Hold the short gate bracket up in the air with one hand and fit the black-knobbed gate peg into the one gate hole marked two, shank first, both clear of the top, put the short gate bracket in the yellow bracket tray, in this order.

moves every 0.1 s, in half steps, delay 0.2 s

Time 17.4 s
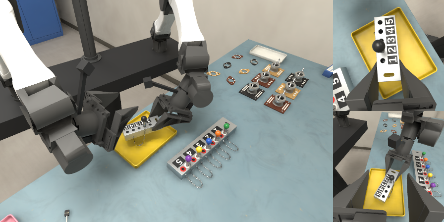C543 R480596361556546569575506435075 L494626367452585477452497588040

L489510491
L486520496494500508500
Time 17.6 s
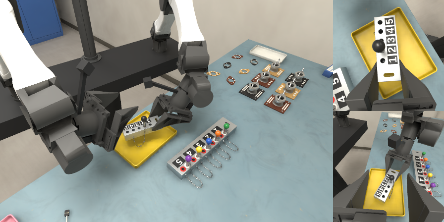C543 R480596361556546569575506435075 L494627367452585477452497588040

L482522504
L478520516
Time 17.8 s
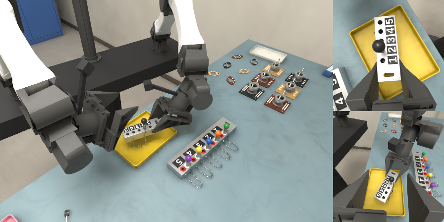C543 R480596361556546569575506435075 L494630367452585477452497588040

L474516524
L479510518
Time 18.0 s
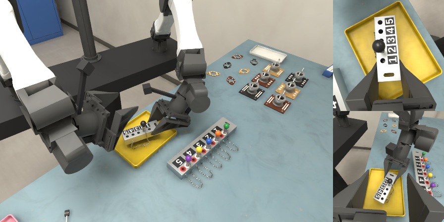C543 R480596361556546569575506435075 L493633369452585477452497588040

L485510505
L489508498
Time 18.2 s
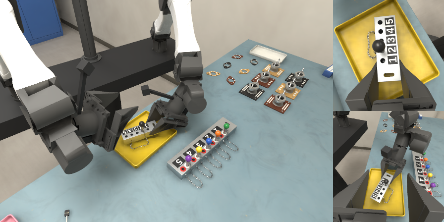C543 R480596360556546569575506435075 L491636372452585477452497588040

L492510496
L495510498
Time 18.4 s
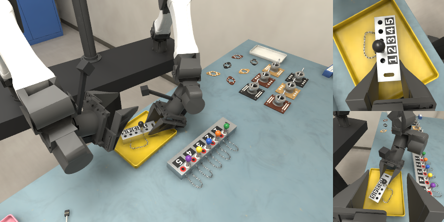C543 R480596361556546569575506435075 L490637372451583475452498588040

hold
L497506499
